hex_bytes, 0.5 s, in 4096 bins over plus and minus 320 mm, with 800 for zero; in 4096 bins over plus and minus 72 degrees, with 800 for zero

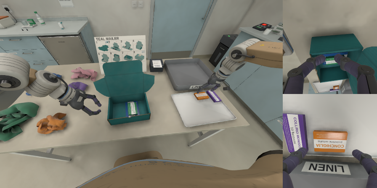R 445 489 434, -2 99 10, -99 0 -16, 90, tips 0 -54 146, 0 53 147. L -224 426 260, 40 90 17, -18 -10 98, 16, tips 0 17 146, 0 -16 146. Base. Head -10 50. Camera 558, 0 77 64, 100 0 0

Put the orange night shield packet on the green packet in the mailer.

81B80390A80080080047F800800800800800800800800800800800800DEF800800800800800800800800800800800
